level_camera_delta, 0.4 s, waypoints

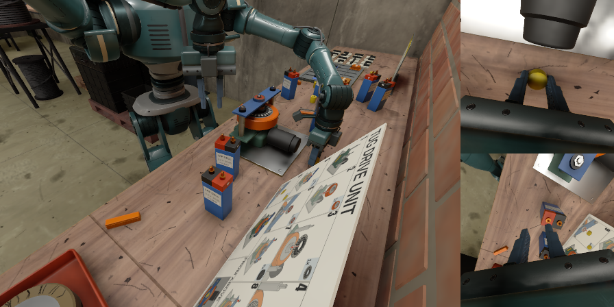R -43 232 473, 0 100 0, 100 0 7, 27. L 274 440 509, -1 100 -1, 64 1 77, 31. Base. Camera 1315, 1 64 77, 100 -1 0

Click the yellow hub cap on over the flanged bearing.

R500500500500500500501 L489410508500500501469
